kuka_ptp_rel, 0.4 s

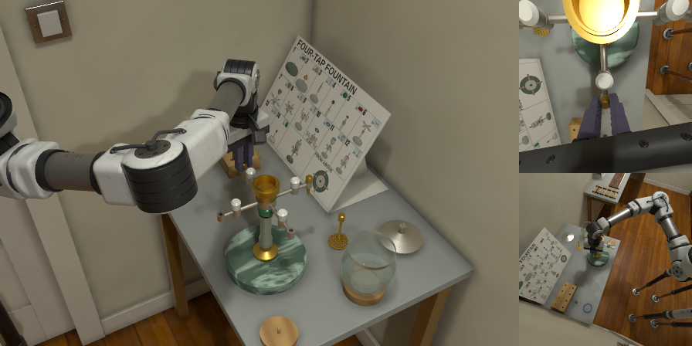R joints 60 105 -96 109 -78 80 130, 713 -47 228, 1 0 -100, -99 -13 0, 14. Torso joints 674. Base. Camera 251 -874 1063, 38 63 -67, 85 -52 0

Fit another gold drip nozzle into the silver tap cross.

GRIP(26.8)
